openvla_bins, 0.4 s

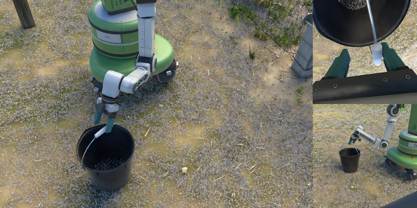R -244 99 1461, -27 90 35, 73 43 -53, 70. Camera 1534, -1 -67 -74

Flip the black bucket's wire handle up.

125 126 130 123 129 127 190
